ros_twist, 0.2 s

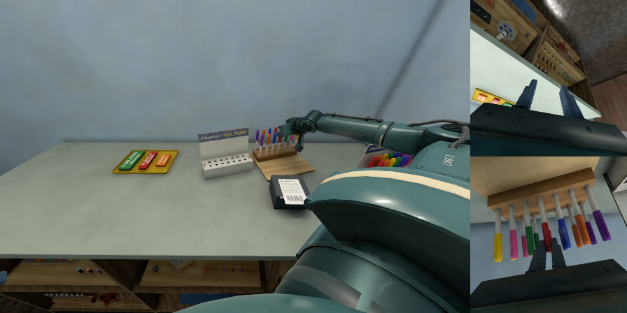R 467 -653 149, 73 -30 -62, 38 92 0, 12. L 467 244 139, 42 -7 -90, 17 99 0, 46. Base. Head -40 36. Camera 96 -56 494, 62 -52 -58, -64 -77 0

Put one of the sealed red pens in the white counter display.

right_twist: {linear: {x: 0.000, y: 0.000, z: 0.027}, angular: {x: 0.00, y: 0.00, z: 0.00}}
right_gripper: {position: 0.009}
left_twist: {linear: {x: 0.000, y: 0.000, z: 0.000}, angular: {x: 0.00, y: 0.00, z: 0.00}}
left_gripper: {position: 0.046}
cmd_vel: {linear: {x: 0.000, y: 0.000}, angular: {z: 0.00}}
head: {pan: 0.00, tilt: 0.00}
